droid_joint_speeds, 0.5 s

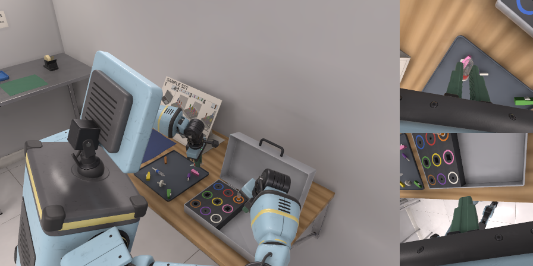R joints 120 48 -91 96 -63 77 -149, 505 -175 216, -2 45 -89, 28 -85 -44, 0. L joints 116 39 -104 91 -96 79 -1, 569 244 90, 16 10 -98, -79 -58 -19, 12. Torso joints 462. Base. Camera -18 -733 1022, 43 71 -56, 86 -52 0

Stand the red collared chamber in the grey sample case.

[0.00, 0.00, 0.00, 0.00, 0.00, 0.00, 0.00, 1.00, -0.29, 0.11, 0.29, 0.50, -0.83, -0.96, 1.08, 1.00, 0.001, 0.000, 0.000, 0.000]
